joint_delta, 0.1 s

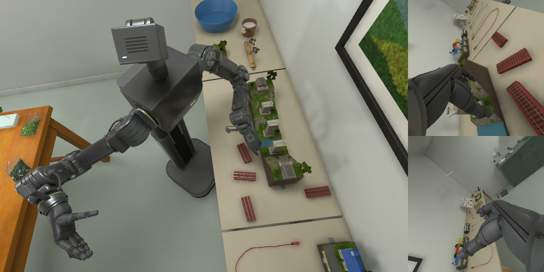R joints 126 135 -66 130 -81 67 -80, 264 -491 598, 88 47 -10, 44 -87 -22, 81, tips 13 -10 103, 18 89 104, 3 90 105, -11 90 102, -24 88 86. L joints 16 39 -49 129 6 -75 24, 423 118 143, 21 21 -95, -84 53 -7, 47, tips 13 2 105, 12 -79 105, 6 -37 62, -8 -34 56, -18 -33 50. Torso joints 882. Base. Camera 530 -290 1115, -33 29 -90, 80 59 -10

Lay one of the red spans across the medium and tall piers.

R501501499500501500499500 L520430421449406504431499t500500500i500500500m500500500r500500500l500500499 B500500500
